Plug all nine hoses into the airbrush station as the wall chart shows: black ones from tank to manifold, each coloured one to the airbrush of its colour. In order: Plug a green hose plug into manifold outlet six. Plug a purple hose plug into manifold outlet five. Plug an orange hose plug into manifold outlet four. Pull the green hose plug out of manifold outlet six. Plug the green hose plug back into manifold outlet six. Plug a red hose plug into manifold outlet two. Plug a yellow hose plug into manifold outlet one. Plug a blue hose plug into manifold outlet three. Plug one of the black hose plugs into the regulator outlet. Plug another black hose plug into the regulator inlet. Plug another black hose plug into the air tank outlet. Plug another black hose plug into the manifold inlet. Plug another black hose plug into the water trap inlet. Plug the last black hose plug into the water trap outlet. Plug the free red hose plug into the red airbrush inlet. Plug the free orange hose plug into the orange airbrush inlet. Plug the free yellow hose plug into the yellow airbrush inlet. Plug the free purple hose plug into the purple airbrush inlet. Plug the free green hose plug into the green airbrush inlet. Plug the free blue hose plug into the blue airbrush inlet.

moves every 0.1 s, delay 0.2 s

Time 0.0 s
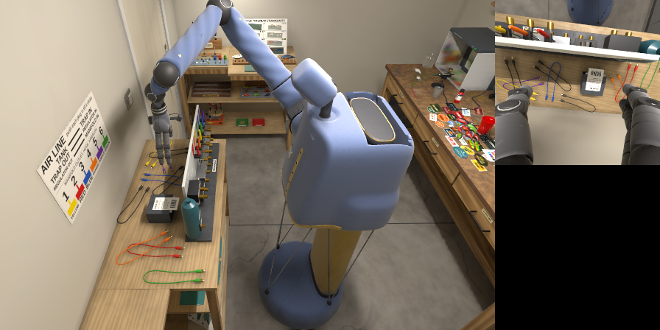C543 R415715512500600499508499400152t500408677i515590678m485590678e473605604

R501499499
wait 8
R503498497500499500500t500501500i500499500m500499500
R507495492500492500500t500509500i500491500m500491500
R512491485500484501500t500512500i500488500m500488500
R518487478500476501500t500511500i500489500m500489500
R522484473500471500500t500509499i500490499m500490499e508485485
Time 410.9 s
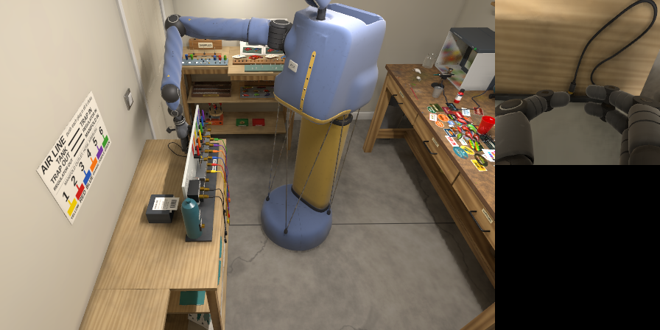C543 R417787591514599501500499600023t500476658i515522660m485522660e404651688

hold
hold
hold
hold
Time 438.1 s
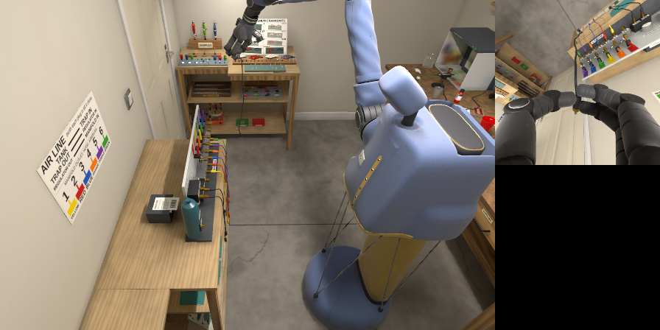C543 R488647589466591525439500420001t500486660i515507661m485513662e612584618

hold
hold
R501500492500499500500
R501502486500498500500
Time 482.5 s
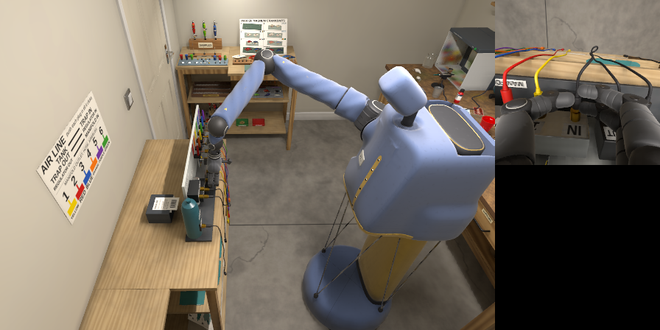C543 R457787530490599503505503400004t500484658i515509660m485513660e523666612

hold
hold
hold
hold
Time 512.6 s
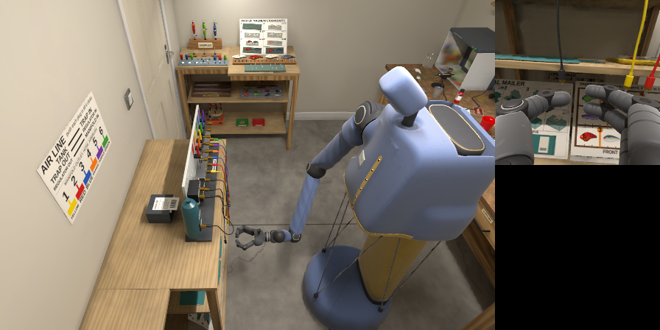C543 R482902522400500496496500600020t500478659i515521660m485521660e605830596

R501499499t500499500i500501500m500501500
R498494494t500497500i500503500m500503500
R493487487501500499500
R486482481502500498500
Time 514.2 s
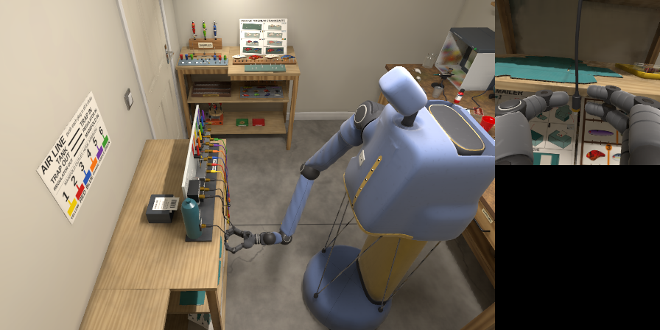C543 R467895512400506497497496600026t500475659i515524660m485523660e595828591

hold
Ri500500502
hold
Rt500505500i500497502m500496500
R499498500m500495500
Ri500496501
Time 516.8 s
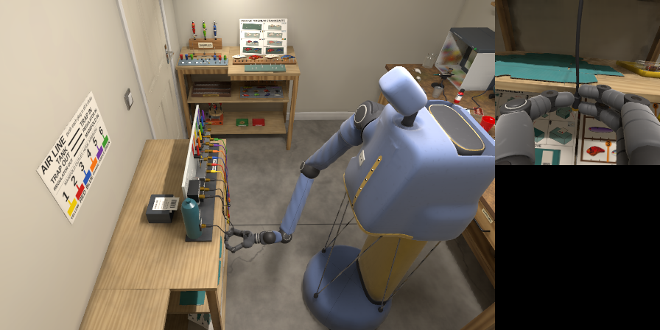C543 R467894512400510497497497600006t500483658i515511660m485513660e595827593

R537467499505488501500t500517490i500486492e510480551
R532463500508481502500i500486492e506469565
R527462498510475502500t500517489
R522459496511472503500m500485491
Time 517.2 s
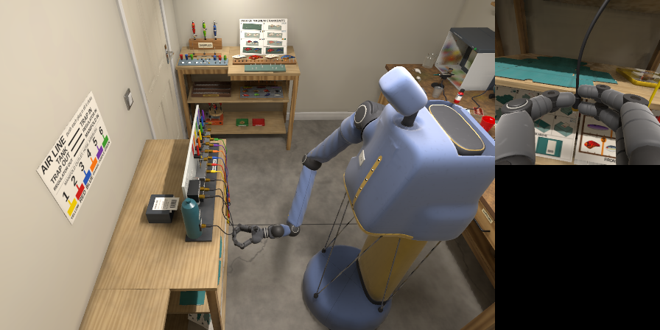C543 R481884512401510487486492599003t500485658i515510659m485512660e599823606

R520458495512471503500
R517455495514470504500e477433563
R514452495515468504500e474427558
R511453494514469504500e476428550
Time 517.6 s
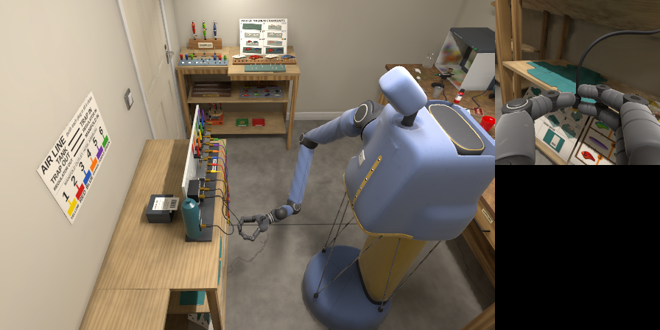C543 R490867509412512454452475584003t500485658i515510659m485512660e596804634

R510454494513471504500e479432541
R509455494513472504500e480436533
R507456494514474504500e481441526
R506457493514475505500e481445520
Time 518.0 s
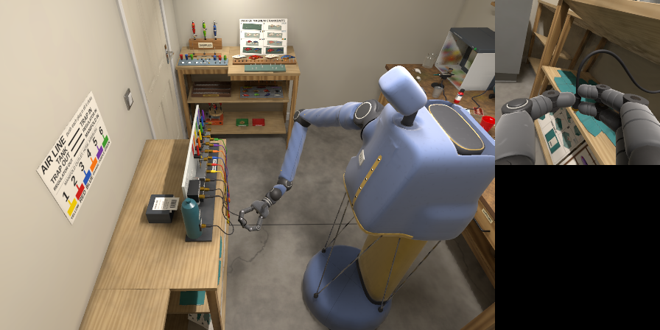C543 R496849506436519426427457552003t500485658i515510659m485512660e586777654

R505456493513476505500e480448515
R503456493513476505500
R502456493514477505500
R501455492515477506500
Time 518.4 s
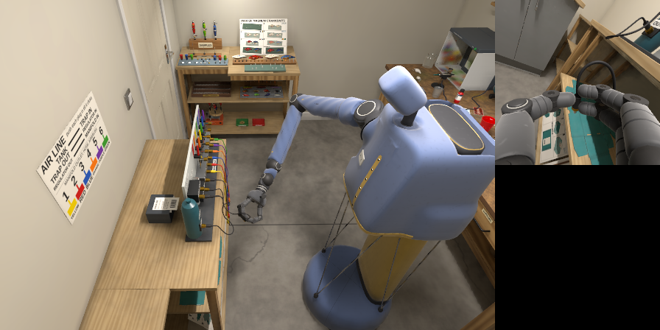C543 R499832503460530413419443517003t500485658i515510659m485512660e578755662

R500456492516478506500
R498455491516479507500e467455492
R497456491517480507500
R497456491518480508500
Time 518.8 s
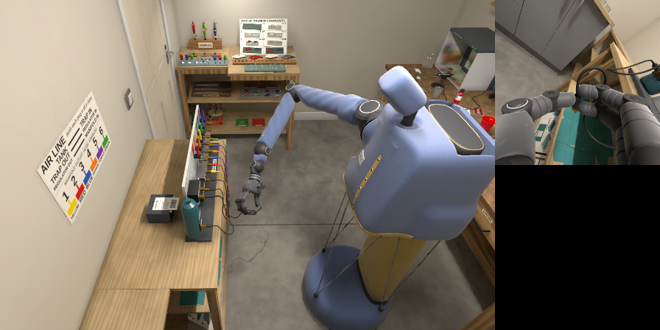C543 R500814500483546413426436481003t500485658i515510659m485512660e569737663

R496456491518480508500
R495455490519481509500e459449475
R494454490520481510500e456444469
R493453490521482511500e458441465
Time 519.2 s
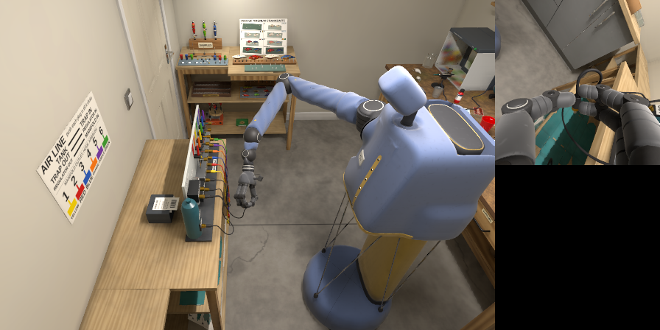C543 R500797497498564423444435448003t500485658i515510659m485512660e556720657

R493453489522482511500e458439458
R493452489523482512500e460434451
R491449488524482512500e462429443
R486447487524484511500e466426437
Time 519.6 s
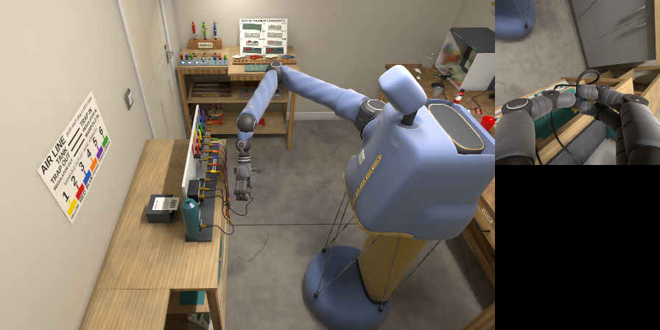C543 R498779494503583444472447420003t500485658i515510659m485512660e540697643

R480447486525486511500e471424431
R470460488524490510500e475436429
R461478492521494508500e481447431
R456494496515498505500e485467445
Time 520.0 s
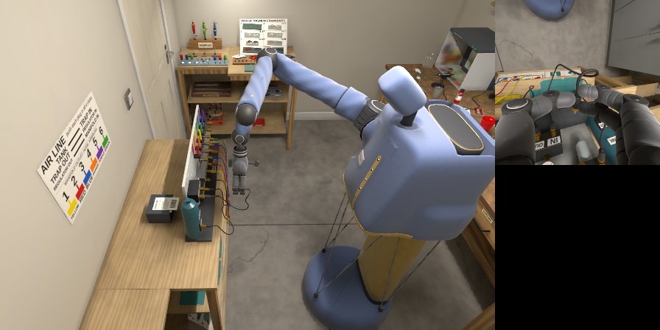C543 R493762490497595469496469405003t500485658i515510659m485512660e527667619

R457500498508500503500e489486464
R464501500
R474500500
R485498499
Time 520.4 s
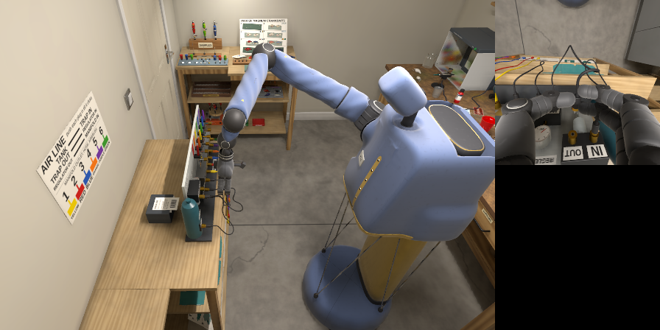C543 R474758488491599489503489401003t500485658i515510659m485512660e522652597

hold
R500498498
hold
hold
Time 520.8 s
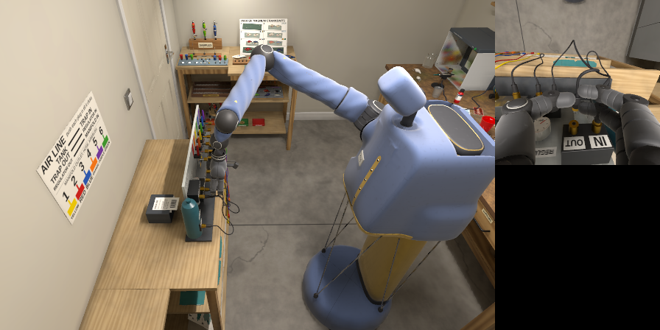C543 R468758488490599490503490401003t500485658i515510659m485512660e520653594

R500499499500499500500
R496499501500497498500e500497496
R491498502500495496500e500494493
R488497501500496497500e499496493
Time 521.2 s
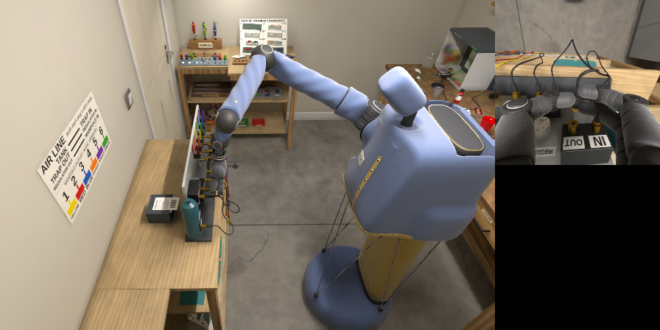C543 R468758488491599489504490401003t500485658i515510659m485512660e520653594

R489498499e497500494
R492499499
R494499500
R496499500496500500500
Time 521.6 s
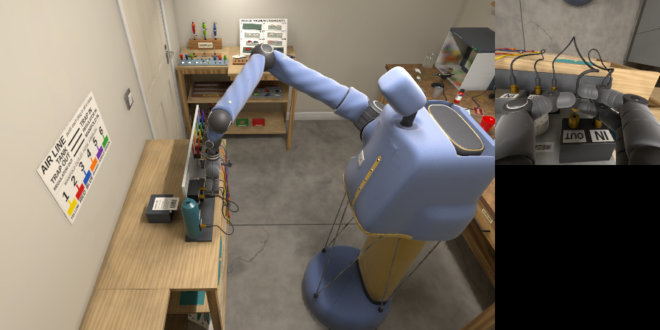C543 R463757489495599489508490401003t500485658i515510659m485512660e520651591

R497499500492500500500
R498499501491500500500
R499499500491500500500
R500499499494500500500
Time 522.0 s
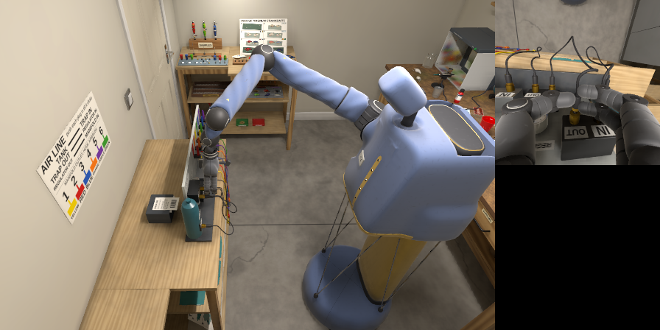C543 R461757489495598482508483402003t500485658i515509659m485512660e520653595

hold
hold
R497499499
R495499499
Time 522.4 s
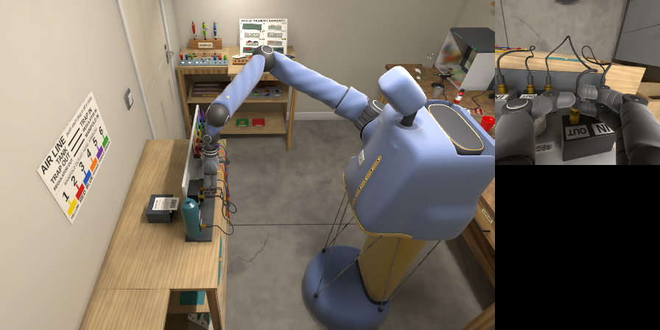C543 R461757489495597476508476403003t500485658i515509659m485512660e521657601

R494500499
R493500499
R494499500504498500500
R495499500508497499500
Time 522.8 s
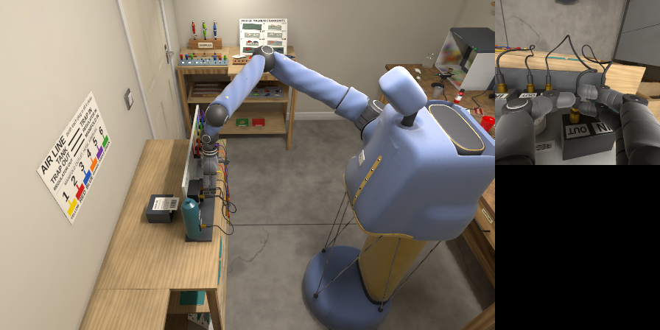C543 R460757489495597476508476403003t500485658i515509659m485512660e521657601

R497498498510500499500
R498498497509503500500
R498499498502505502500e499497494
R498499499495505503500
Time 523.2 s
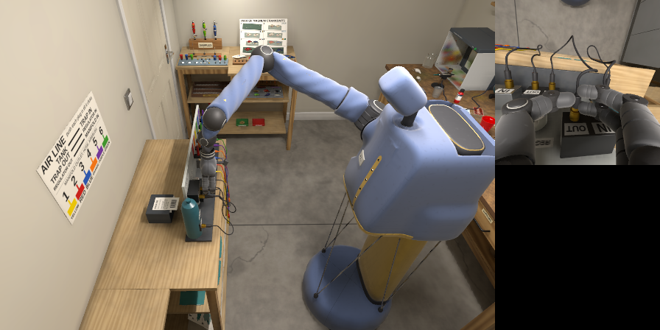C543 R459757489496599486509486401003t500485658i515509659m485512660e519654593

R498499501493501502500
R498499501494497499500
R499499500
R500499499
